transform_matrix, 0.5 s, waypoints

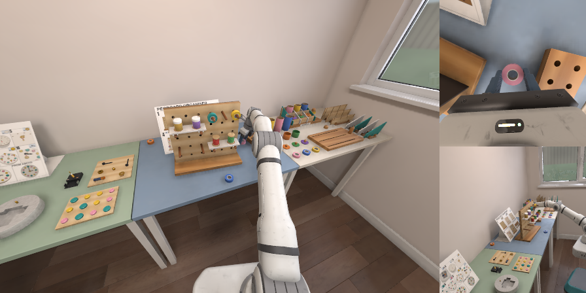R 830 -88 39, 20 17 -97, 65 -76 0, 45. Base. Head -5 37. Camera 11 142 614, 80 -7 -60, -9 -100 0
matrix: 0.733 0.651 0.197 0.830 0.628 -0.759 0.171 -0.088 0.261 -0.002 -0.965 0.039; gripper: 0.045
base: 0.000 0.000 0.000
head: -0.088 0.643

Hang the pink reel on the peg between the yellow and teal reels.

matrix: 0.335 0.782 0.526 0.735 0.802 -0.530 0.277 -0.097 0.495 0.329 -0.804 0.167; gripper: 0.036
